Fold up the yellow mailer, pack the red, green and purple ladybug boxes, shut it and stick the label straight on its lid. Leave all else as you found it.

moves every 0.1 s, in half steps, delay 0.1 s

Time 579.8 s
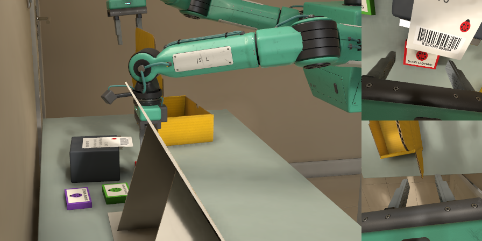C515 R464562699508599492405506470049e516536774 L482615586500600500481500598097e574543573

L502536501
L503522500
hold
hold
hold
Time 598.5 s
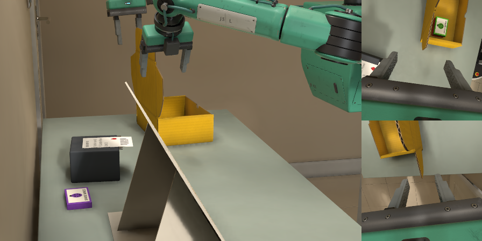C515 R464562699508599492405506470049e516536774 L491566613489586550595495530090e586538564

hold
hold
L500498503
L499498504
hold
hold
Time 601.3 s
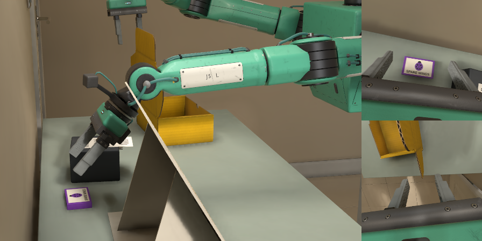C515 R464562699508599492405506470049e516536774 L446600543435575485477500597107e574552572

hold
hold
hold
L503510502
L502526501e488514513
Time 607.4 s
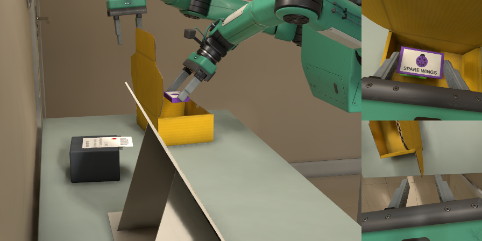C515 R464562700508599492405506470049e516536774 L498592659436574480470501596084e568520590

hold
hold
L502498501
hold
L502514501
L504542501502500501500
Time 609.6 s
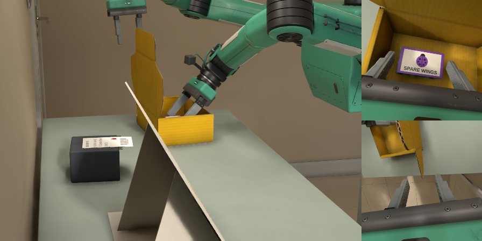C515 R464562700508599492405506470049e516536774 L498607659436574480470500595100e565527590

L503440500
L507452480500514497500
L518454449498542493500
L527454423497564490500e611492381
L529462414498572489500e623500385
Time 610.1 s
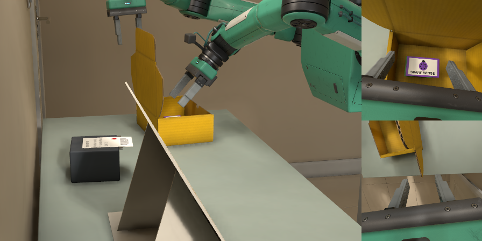C515 R464562700509599491405506470049e516536774 L501593653436577492490502600100e581521575

L524468418498570489500e614502411
L515468426497564490500e591512435
L509466432496560492500
L499462434496560492500e542556457
L492456437496560492500e511578468
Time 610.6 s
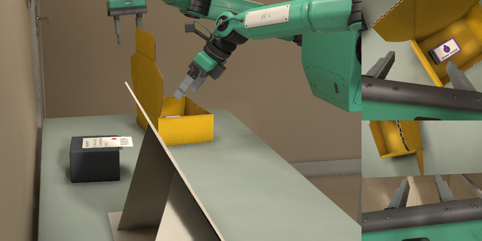C515 R464562700508599492405506470049e516536774 L505583632450582527549501587100e604527556

L481450436497562490500e482570487
L462442437496568489500
L450440447496570489500
L449450464497562490500
L463468480498544493500
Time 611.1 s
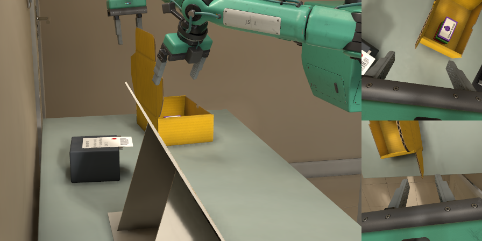C515 R464562699508599492405506470049e515536774 L495569615481586547590496544100e591536561

L483484492498522499500
hold
hold
hold
hold
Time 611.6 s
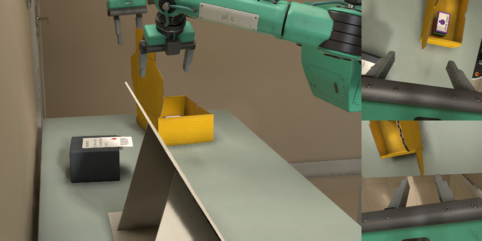C515 R465562699508599492405505470049e516536774 L492566613489586550595495530100e587536564

hold
L501498506
L501498506
hold
hold
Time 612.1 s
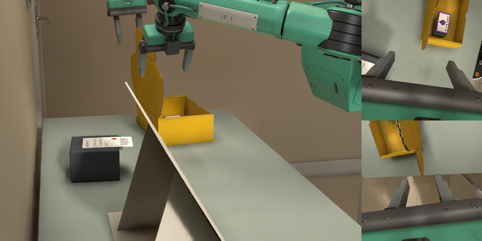C515 R464562699508599492405506470049e516536774 L491566614489586549595495530100e587536564

R503516500499500502500 L503514512499500502460
R501536498499500504500 L504530525498500503460
R500552497498500506500 L502542534498500503460e493510502
R501554496498500506500 L501546536499502504477
R502548497 L500542530499502504500
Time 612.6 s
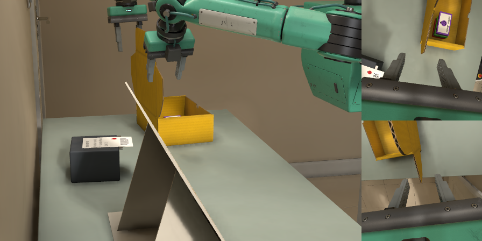C515 R464572698505599491405502470049e515541777 L491575620487587548595497530050e587538563

R502536497 L499532522
R504520498 L500516513
hold
hold
L502498501
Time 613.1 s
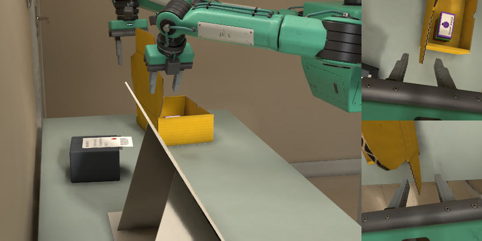C515 R465577698505599490405502470049e514544778 L491579623487587548596498530050e586540563

hold
hold
hold
L503496500
hold
hold
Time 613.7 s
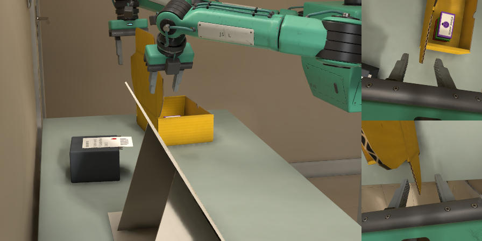C515 R465577698505599490405502470049e514544778 L491579622487587548596498530050e586540563

hold
R502498501500500500460 L503498502500500500460
R502498501500500500460 L503498502500500500460
R502498501500500500460 L502498501500500500464
hold
hold
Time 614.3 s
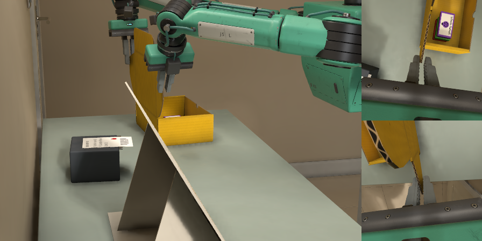C515 R464577698505599491405502470003e514544778 L491579622487587548596498530003e586540563

hold
R505498504499506502500 L505498504499494502500
R506500505500516503500 L509500504499484502500
R514500505502532501500e501498508 L518498509500468500500
R522498504501552498500e504492515 L528498516500448500500
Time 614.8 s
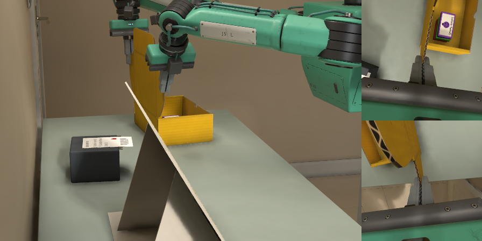C515 R465577698503599490403501478002e515544780 L492579623482587546593499538002e589539561

R529500502502568501500 L532498524499432502500e543462482
R534500498502576501500 L534498531499424502500e536442495
R535500494502580501500 L532498537499422502500e521436508
R531500488502582501500 L524498541499422502500e496438525
R529500484500582500500 L518498546500420500500e474438541
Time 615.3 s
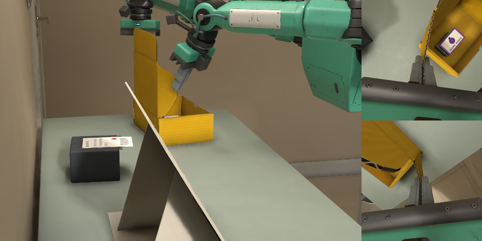C515 R474577697494599491413499549002e516542785 L501580631455587521543500590002e598525560

R527502480500582500500 L511500548502418501500e455436556
R527502478499582502500 L507500550500418503500e442440571
R523504480496574505500 L504502545501428506500e439452574
R519506482497560508500 L503504540498440509500e446464569
R518508489496540509500 L506506529499460512500e460478550
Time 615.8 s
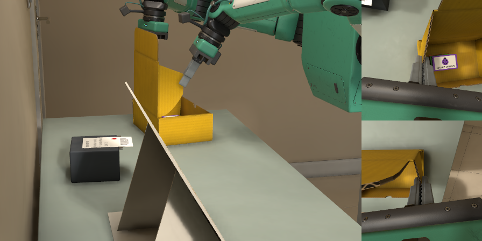C515 R480578692486599495460500592002e516539782 L503580641448585489480500598002e586510577

R518510496494524515500 L510510520498476516500
R520516503493512522500 L516516512495490524500
R527520508492504531500 L520522510490498530500
R530526510491500538500 L523530510488500536500
R530530510490500543500 L524534511488500539500e468520519
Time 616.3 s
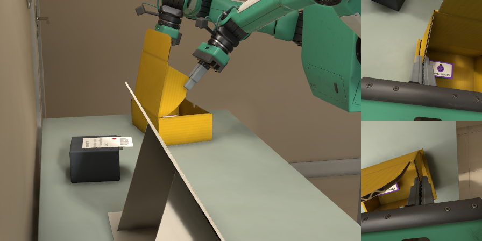C515 R486582692461591488475502597003e518541791 L507586645430567474465499594002e581510582

R527532508490500540500 L523534510488500539500e460526523
R522530507492500537500 L518532509489502534500e458534523
R515522504495500526500 L512522507494502525500e467530518
R509512502499500514500 L506512505498502513500e481520508
L505504504501502506500e492510501
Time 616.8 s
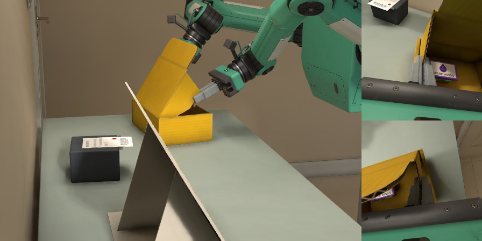C515 R491588694438576480474505596003e520545798 L511593646415543469465498594002e572516588

hold
R498502499504502501500
hold
hold
R503498500500500500500
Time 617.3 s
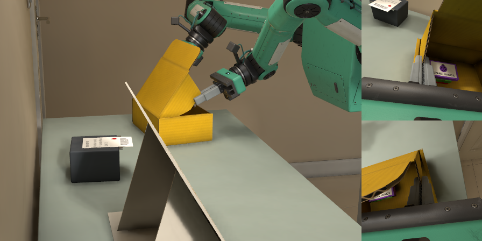C515 R491588694437575480474505596003e519545798 L511593646415542469465498594002e571516588

hold
hold
R498498499
R503498500500500500500
hold
hold
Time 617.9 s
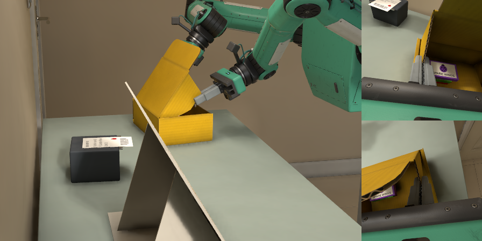C515 R492588694438575478474506596002e520546799 L511593646415542469465497594002e571516588

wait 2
R500498500502500501540
R500498500502500501540
R500498500502500501540
R501498498500500500520
hold
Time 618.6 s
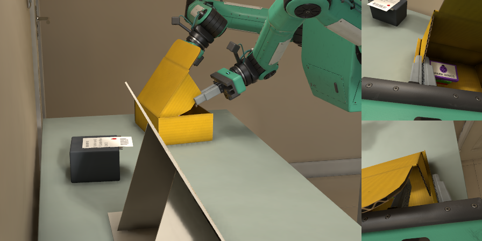C515 R492588694437575479474506596056e520545799 L511593647414542470466497594002e572516588

hold
R508490503504500501500 L500500500
R520474507507502500500
R540448507508494499500
R564420505515480496500
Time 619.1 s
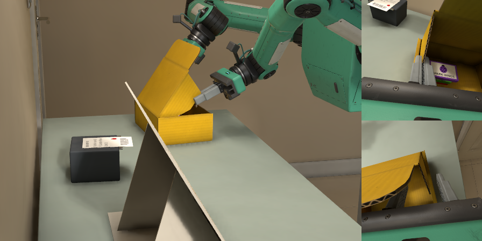C515 R495585695438576481474503597056e520542798 L511593647415542470466497594002e572516588

R572406497522464494500e514434498
R565414484533448490500
R546428475537438488500
R530438467536432485500
R515450464536432482500
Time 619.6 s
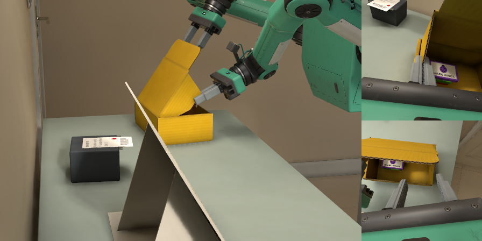C515 R510564692453585478436483575056e522527794 L511593646414542470466497594002e572516588

R503458462535432484500
R493464460533432482500
R482468457532432481500
R466476452530430480500e487492413
R450484450530430477500
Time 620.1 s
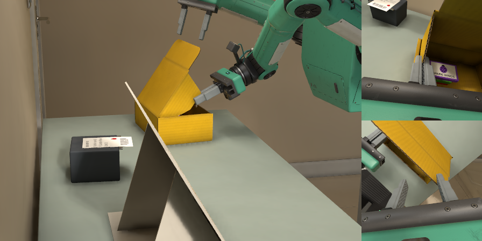C515 R506553679484598488402485508056e519524776 L511593647415542470466497594002e572516588

R434502451526440479500
R420526453520452483500e494518401
R443540470511468488500e501504436
R495542494e500500490
R532542511500498503500e496508525
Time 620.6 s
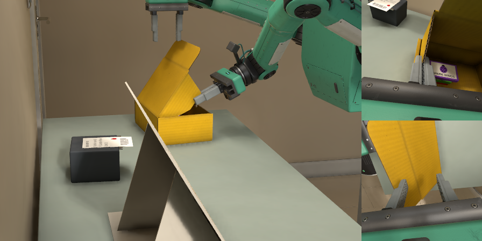C515 R492558669501600500405501470056e518525758 L511593646414542470466497594002e572516588

R538546516
R529550512
R518554506
R504558501
R490554497
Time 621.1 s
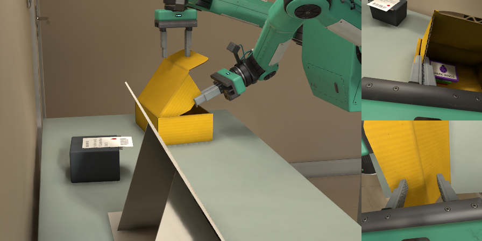C515 R500570672501600500405501470057e516530763 L511593646414542470466497594002e571516588

R484546495
R482538494
R482534494e496516492
R484534495e498512493
R487526498
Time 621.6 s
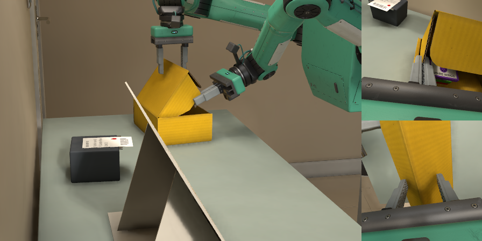C515 R496580671501600500405501470056e515535762 L511593646415542470465498594002e571516588

R493516500
R497506500
hold
hold
L503498502502502501524
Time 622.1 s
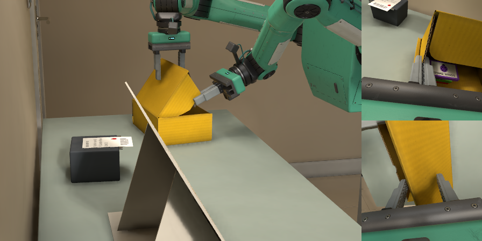C515 R495583671500600500405500470056e515536762 L511593646415543469465498594002e571516588

hold
hold
hold
L510494503
L527484510
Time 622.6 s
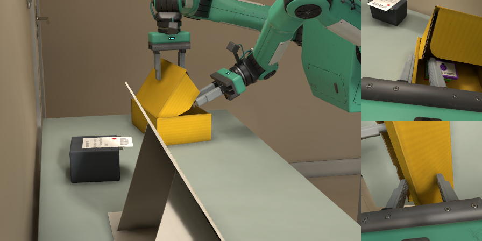C515 R495583671500600500405500470056e515536762 L512593646415543470466497594026e572516588

L541478516e502484507
L547476518e503480510
R503504502499500504500 L543472490495506484500e544466475
R508510503496500512500 L538464443485520456500e615444419
R514518505493500522500 L516466412472532451500e639454401
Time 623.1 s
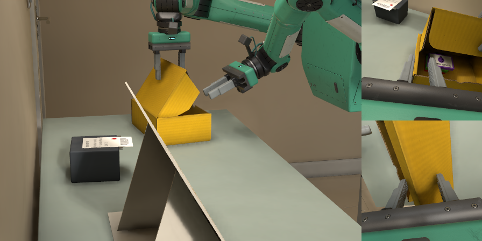C515 R495583671498600499405498470057e515535763 L522587646418549472469503595026e584507581

R519526504490502533500 L477482410457540470500e595510416
R520534507490502540500 L446500415445542486500e552558424
R517540508488500543500 L437508413440544493500e538578429
R515538506487500540500 L439506412439544494500e542578434
R512534507488500536500 L442502414441544496500e544572445
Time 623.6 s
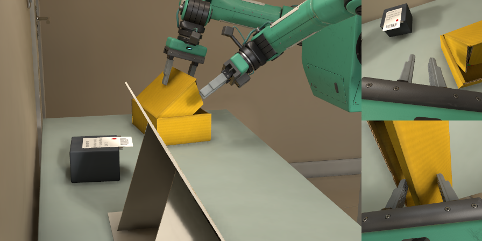C515 R499591672465593489411464472057e516535772 L512585622420556477509548587026e602519561

R509528504491500528500 L441502416441544496500e539572454
R506520502496500519500 L439502417441544496500e537568460
R503512502497500510500 L441506418441546496500e533556470
L441504418441546496500e523532482
L448502426446540495500e516520489
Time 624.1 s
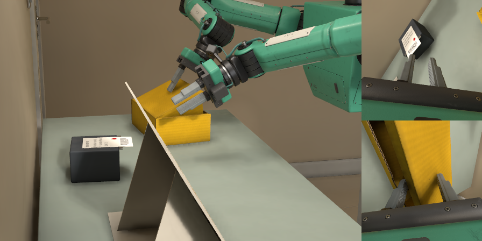C515 R501597673448584484420445474057e515536773 L496586599414549484540583540026e612533551

L457500440455534496500e506514495
L472500461471522498500e504512495
L488498486487510500500
hold
L502496504
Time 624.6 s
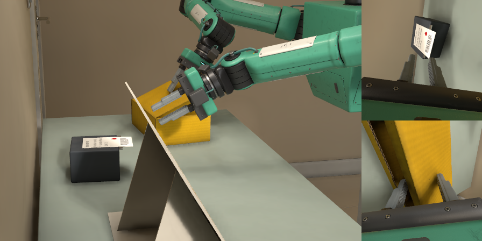C515 R501597673448584484420445474057e515536773 L487587588412547490546588506026e614536550

hold
R503500502503502490505 L498510503500500500508
R506500505508502469500 L492528504
R511500506513500452500 L482544504498500499500
R515504506516500442500 L472554504
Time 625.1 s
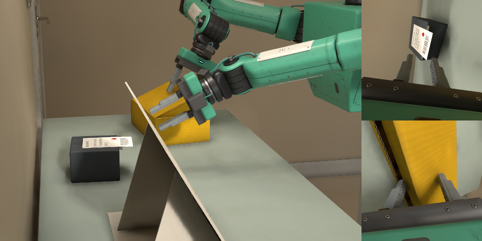C515 R503597673470595491410468472064e515537772 L484594588412547489547588505034e611539550

R515510506517500440500 L460550503
R514514505516500442500 L448540499500498500500e444516521
R510518503514498455500 L448522496e448506523
R508524503509498472500 L458508499
R506524502504500485500 L474498498
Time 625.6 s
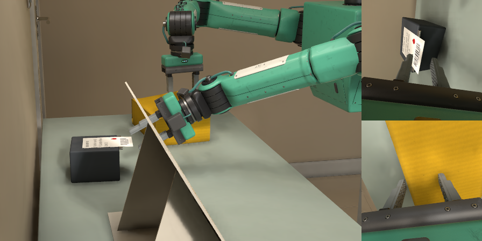C515 R505601674508600503405508470062e514544765 L472602587413547489547588506034e599542555

R503518502
R503512502
R503512502501500498500 L502498501
hold
hold
hold
